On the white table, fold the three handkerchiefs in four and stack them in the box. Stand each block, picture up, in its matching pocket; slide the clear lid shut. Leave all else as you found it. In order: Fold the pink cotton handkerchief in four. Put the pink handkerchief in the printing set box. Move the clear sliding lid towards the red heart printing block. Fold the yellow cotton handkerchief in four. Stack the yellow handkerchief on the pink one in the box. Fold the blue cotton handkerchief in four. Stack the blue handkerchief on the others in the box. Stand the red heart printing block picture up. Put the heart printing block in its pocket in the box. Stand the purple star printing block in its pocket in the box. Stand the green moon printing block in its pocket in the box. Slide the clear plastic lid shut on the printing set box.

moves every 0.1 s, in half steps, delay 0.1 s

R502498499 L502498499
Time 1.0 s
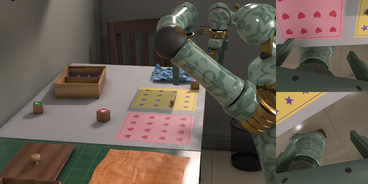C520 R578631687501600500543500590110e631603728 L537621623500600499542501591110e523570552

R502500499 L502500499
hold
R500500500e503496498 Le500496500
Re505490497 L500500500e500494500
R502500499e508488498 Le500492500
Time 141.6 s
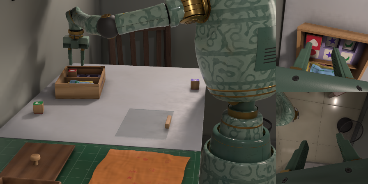C520 R615628832500600500478500598058e686578818 L431642745498600502600502491041e472586684

L624490513508544489500
L631496514507546487500
L634494515507546487500
L634494515507546487500
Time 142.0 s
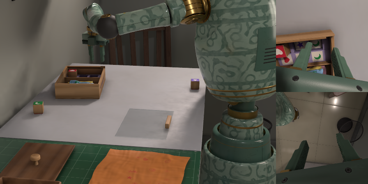C520 R615628832500600500478500598058e686578818 L459639749507599507591496458041e472584674

L633496513507546487500e500496496
L632496511508546486500e500502504
L632494511509546488500
L633494513509546488500
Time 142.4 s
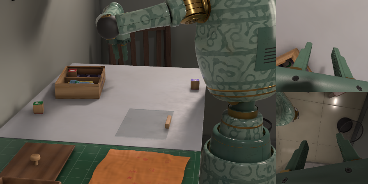C520 R615628832500600500478500598058e686578818 L483638751517598509574493434041e472584673

L631494514509544488500
L631494514507544487500
L632494511507546487500
L630494512509546488500
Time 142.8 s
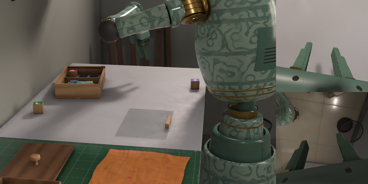C520 R615628832500600500478500598058e686578818 L514637755528596506545493411041e473590683

L630494512509546488500
L629492510509544488500
L625492511508544489500
L618494510508542489500
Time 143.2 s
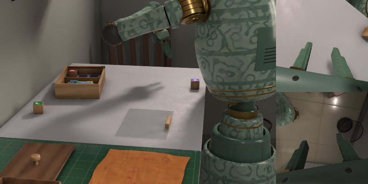C520 R615628832500600500478500598058e686578818 L541636757537593502513497401041e477597700

L598494507506534490500
L569496505505524493500
L540496503504514495500
L519498501
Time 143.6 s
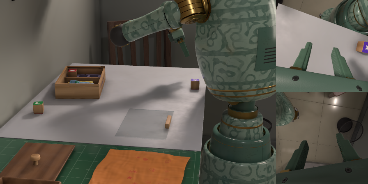C520 R615628832500600500478500598058e686578818 L557635759542591497494500400041e482601712

hold
L500500500500500500500
hold
B498502500
B491508500
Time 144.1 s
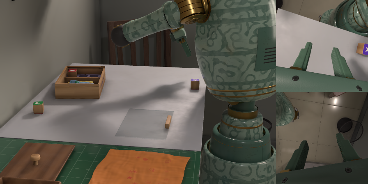C520 R615628832500600500478500598058e686578818 L558635759542591497493500400041e483601712

B482517500
B473525501
B467530501
B463533501
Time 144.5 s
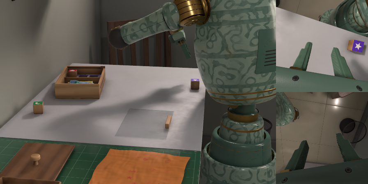C520 R612628820500600500478500598058e684578809 L556635748542591497493500400041e481601703

B463534500
B466532501
B471528501
B478521501
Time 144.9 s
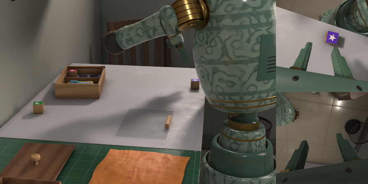C520 R608628798500600500478500598058e679578785 L551635725542591498494500400041e477601678

B487512500
hold
hold
hold
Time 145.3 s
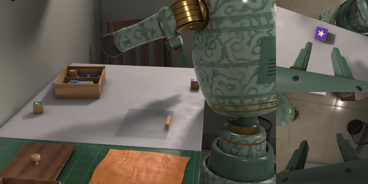C520 R607628794500600500478500598058e678578780 L551635721542591498494500400041e476601674

hold
hold
hold
hold
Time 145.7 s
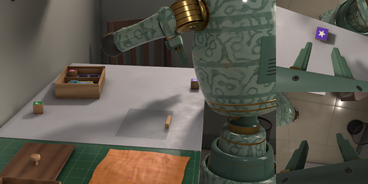C520 R607628794500600500478500598058e678578781 L551635721542591497494500400041e476601674

L515518498500500500517
L530540500
L543558499
L547564502499498498500
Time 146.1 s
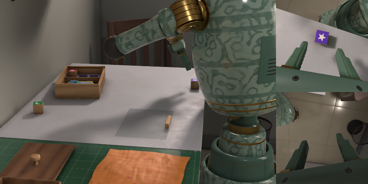C520 R607628794500600500478500598058e678578781 L556643721542591497493500400058e480607675

L537558500
L521550500
L509542500
L502534499
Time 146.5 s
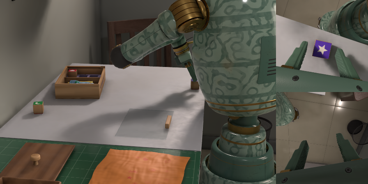C520 R607628794500600500478500598058e678578781 L561654721542591497494499400058e485615674

L500518500
hold
hold
hold
L499500498500500500466
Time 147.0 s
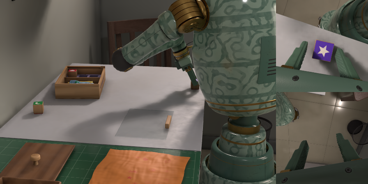C520 R607628794500600500478500598058e678578781 L562657721542591497494499400058e485616673

hold
hold
hold
L500484500
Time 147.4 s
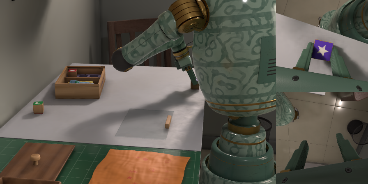C520 R607628794500600500478500598058e678578781 L561657721542591497494499400035e485616673

L499458498e492482514
L484438500500492500500e479468507
L455430502500478500500
L422436504500464500500
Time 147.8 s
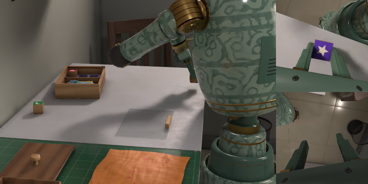C520 R607628794500600500478500598058e678578781 L559647721542591499499500400035e483612675

L395448505500452500500
L380460507500448500500
L374470508500448500500
L371482507500450500500
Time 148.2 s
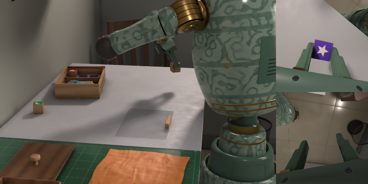C520 R607628794500600500478500598058e678578781 L536637723540591514533500406035e472601661

L370490508500452500500
L368494509500454500500
L367496508500454500500
L369496507501454502500
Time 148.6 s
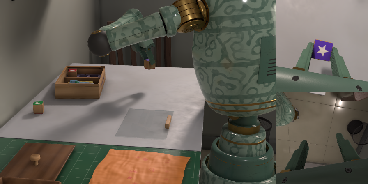C520 R607628794500600500478500598058e678578781 L508635724533590527564499423035e467593643

L369496507499454503500
L367496508500454500500
L364496507500454500500
L364494507501454502500
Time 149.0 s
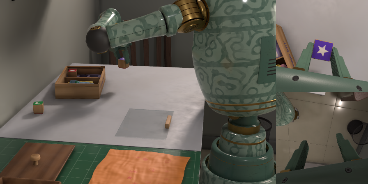C520 R607628794500600500478500598058e678578781 L479634726523590536586499449035e466587634

L366494506501454502500
L369496507501454502500
L375496505500456500500
L395496505500464500500
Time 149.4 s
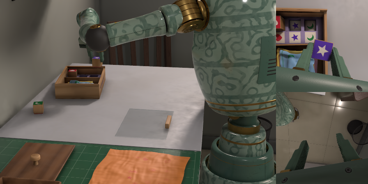C520 R607628794500600500478500598058e678578781 L448633727508591542599499483035e466586634

L422498504499472503500
L455498502499484503500
L482500501
L498500501
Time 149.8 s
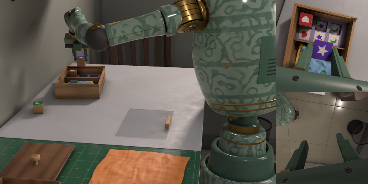C520 R607628794500600500478500598058e678578781 L436633727502591542600500497035e466586637

hold
L503498501500500500500
L502504512504498503500
L502514536509498509500
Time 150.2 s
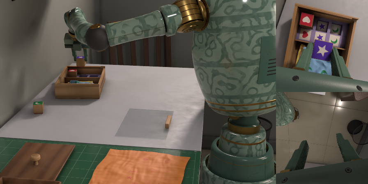C520 R607628794500600500478500598058e678578781 L437634728501590543600501497035e466587638

L502524561515500515500
L502532577522500520500
L502542570522498520500
L503550542515498515500
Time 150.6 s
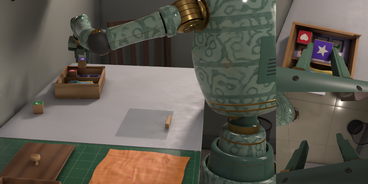C520 R607628794500600500478500598058e678578781 L437641742490584554599513499035e467594644

L501546518509500509500
L497536506
L496526500
L499518498501500502500
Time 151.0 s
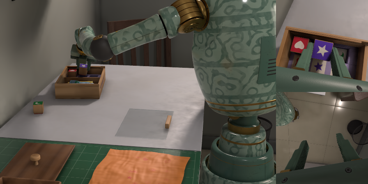C520 R607628794500600500478500598058e678578781 L437649744487581557599517499035e469598645

L501510497
L503504496
L503502494
L502502492
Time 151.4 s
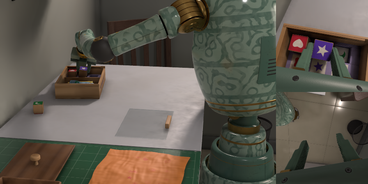C520 R607628794500600500478500598058e678578781 L437651744486581557598517499035e469599644

L502500492
L505502493
L505502497495500496500
L502504499487500489500
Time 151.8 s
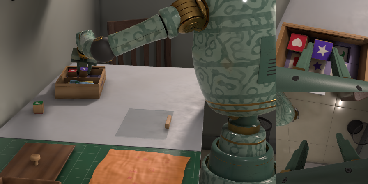C520 R607628794500600500478500598058e678578781 L438651743486581557599517499035e469599643

L497504502482500485500
L496506505481500483500
L496506505484500484500
L496508505486500487500
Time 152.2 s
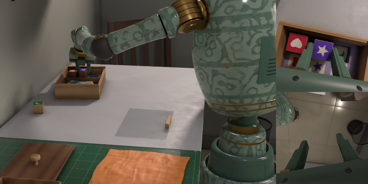C520 R607628794500600500478500598058e678578781 L437653743496588547600505498035e469598650

L497506502491500491500
hold
hold
hold
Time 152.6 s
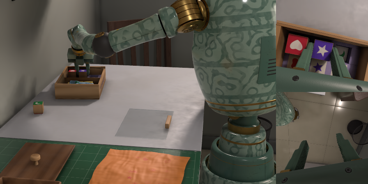C520 R607628794500600500478500598058e678578781 L437654744501591542600500498035e469598656

L500498500500500500510
L500498500500500500506
hold
hold
L502500499
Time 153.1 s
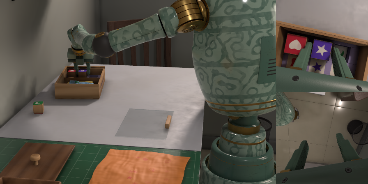C520 R607628794500600500478500598058e678578781 L437654744501591542600500498041e469597656

L503498498
L503486498
L502470499
L499450489498498501500
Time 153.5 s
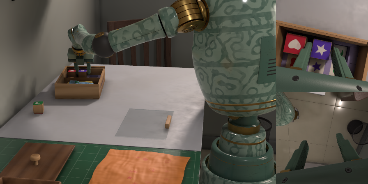C520 R607628794500600500478500598058e678578781 L437653744501591542600500497041e469597656

L494436473496498500500
L484438447490498499500
L473454414486496499500
L464470390483494498500
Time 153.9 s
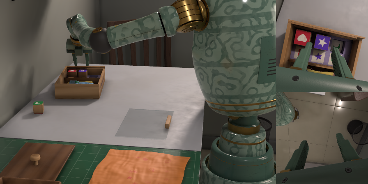C520 R607628794500600500478500598058e678578781 L434640736500593538600500499041e466590648

L461482380483494498500
L461488380483494498500
L461494380483494498500
L462498379484496500500
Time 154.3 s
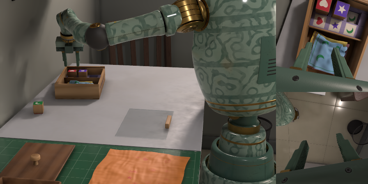C520 R607628794500600500478500598058e678578781 L426636712500596527600499504041e466584634

L462500377484496500500
L460498378486494499500
L461498380486494499500
L461498380484494500500
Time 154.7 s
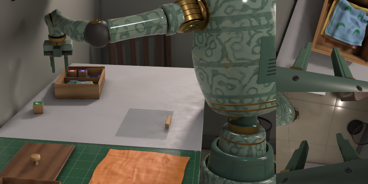C520 R607628794500600500478500598058e678578781 L418636686499599517600499508041e468578622

L461500380483494498500
L461498384484496500500
L463498392486496499500
L470498409488496500500
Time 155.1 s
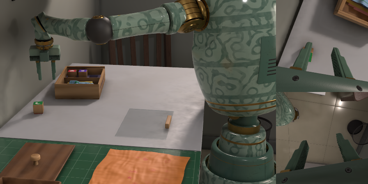C520 R607628794500600500478500598058e678578781 L410635661500600505599500511041e469574616

L479498434491496500500
L488498461494498501500
L496498484
hold
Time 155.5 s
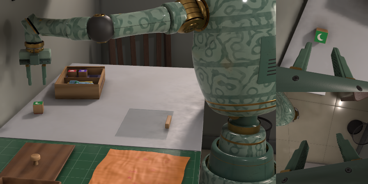C520 R607628794500600500478500598058e678578781 L406635649500600500599500514041e470574614

hold
L499522503500500500517
L499546503
L499564503500498500500
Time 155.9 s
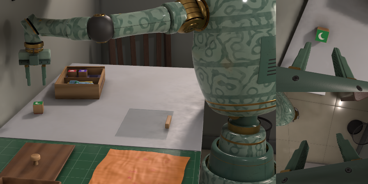C520 R607628794500600500478500598058e678578781 L406638649500600500599500514058e470575615

L499566503
L499558503
L498548501
L500540500
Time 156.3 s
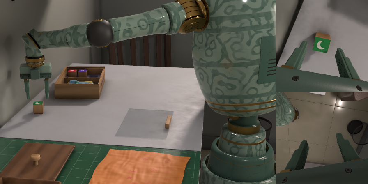C520 R607628794500600500478500598058e678578781 L405651649500600500599500514058e469580618

L500532500
L500518500
hold
hold
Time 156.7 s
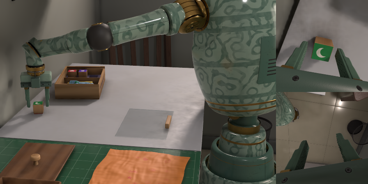C520 R607628794500600500478500598058e678578781 L405657649500600500599500515058e469582620

hold
hold
L502498499500500500466
hold
hold
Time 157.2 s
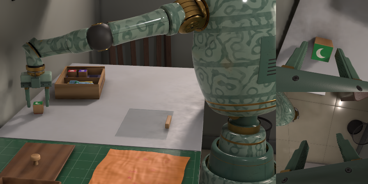C520 R607628794500600500478500598058e678578781 L405657649500600500599500515043e469582619

hold
L500494500
L500470500
L503444505
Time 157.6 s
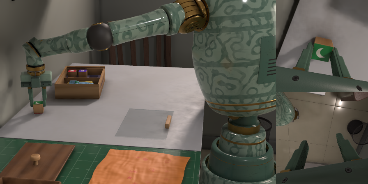C520 R607628794500600500478500598058e678578781 L406656649500600500599500514035e469582619

L515428526500502500500
L529428552
L543438581499506498500
L551452600499508498500
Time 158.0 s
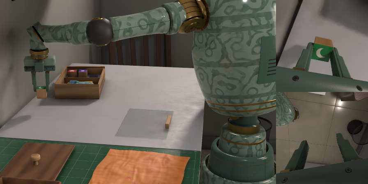C520 R607628794500600500478500598058e678578781 L411640660500600500599500512035e469576617

L556468613502508499500e486510537
L556482618502506499500e487512546
L558490617502506499500
L558494617499506498500
